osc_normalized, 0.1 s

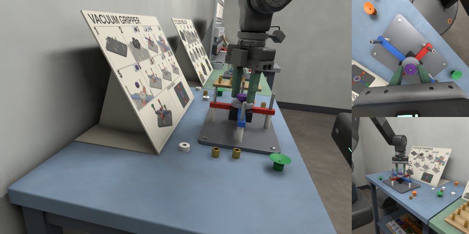R 445 74 90, 0 0 -100, -78 62 0, 39. Camera 426 703 257, 27 -89 -36, -95 -31 5

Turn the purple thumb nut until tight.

[-0.001, 0.000, 0.002, 0.000, 0.000, 0.333, 0.29]
